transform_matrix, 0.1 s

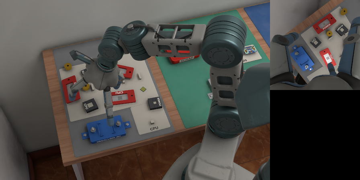R 500 -26 964, 29 10 -95, -45 -86 -23, 135, tips 0 -76 158, 124 0 138, 0 78 158, -124 0 138. Camera -20 461 1941, 35 -47 -81, -82 -58 -1
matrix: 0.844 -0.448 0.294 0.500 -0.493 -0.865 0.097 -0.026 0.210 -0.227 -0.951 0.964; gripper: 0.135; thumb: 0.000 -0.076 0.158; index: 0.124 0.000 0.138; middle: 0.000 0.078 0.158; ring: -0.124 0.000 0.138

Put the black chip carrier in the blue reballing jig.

matrix: 0.854 -0.458 0.246 0.503 -0.490 -0.867 0.085 -0.025 0.175 -0.193 -0.965 0.960; gripper: 0.116; thumb: 0.000 -0.065 0.158; index: 0.123 0.000 0.138; middle: 0.000 0.067 0.158
